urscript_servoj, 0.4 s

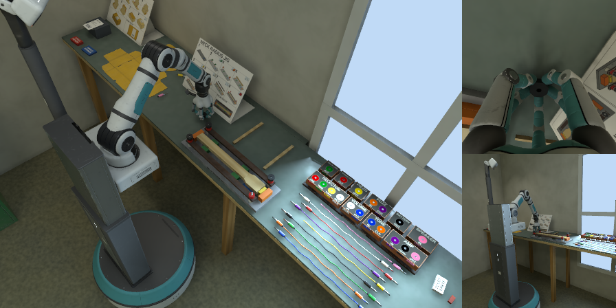R joints -13 46 96 0 38 49, 609 128 28, 0 0 -100, 81 -59 0, 26, tips 0 -20 145, 20 -6 145, 13 17 145, -13 17 145, -21 -7 145. Torso joints 754. Base. Camera -278 -961 1446, 45 43 -78, 73 -69 3
servoj([-0.2285, 0.8107, 1.6724, -0.0028, 0.6551, 0.8599])
rq_move(213)
set_thumb([0.000, -0.020, 0.145])
set_index([0.020, -0.006, 0.145])
set_middle([0.013, 0.017, 0.145])
set_ring([-0.013, 0.017, 0.145])
set_little([-0.021, -0.007, 0.145])
set_torso([0.754])
set_base([0.000, 0.000, 0.0000])

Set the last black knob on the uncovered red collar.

servoj([-0.2046, 0.6470, 1.7276, -0.0037, 0.7642, 0.6999])
rq_move(237)
set_thumb([0.000, -0.007, 0.138])
set_index([0.000, 0.000, 0.134])
set_middle([0.001, 0.001, 0.133])
set_ring([-0.002, 0.002, 0.135])
set_little([-0.001, -0.001, 0.133])
